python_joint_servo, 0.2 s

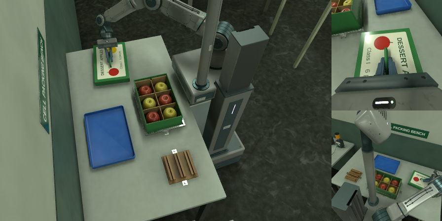R joints -44 69 16 61 27 77 51, 313 548 57, -72 13 -68, 17 99 0, 9. Torso joints 556. Base. Camera -846 624 1205, 52 -19 -83, -34 -94 0
arm.servo_j([-0.765, 1.196, 0.276, 1.057, 0.467, 1.351, 0.886])
arm.gripper.move(0.009)
torso.move(0.556)
base.move(0.000, 0.000, 0.000)

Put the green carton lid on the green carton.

arm.servo_j([-0.760, 1.138, 0.282, 1.081, 0.470, 1.376, 0.909])
arm.gripper.move(0.000)
